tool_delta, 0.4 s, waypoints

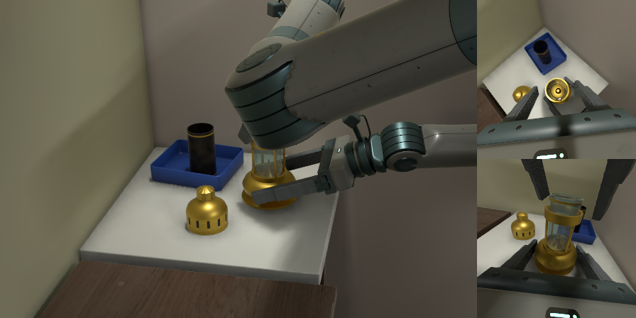R 24 646 1176, -92 35 21, 22 0 98, 99. L 31 531 1174, -29 89 34, 76 0 66, 96. Base. Camera 675, -2 45 89, 100 4 0

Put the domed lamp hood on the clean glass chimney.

R501500501500500500490 L517467467503491476500 B500500500
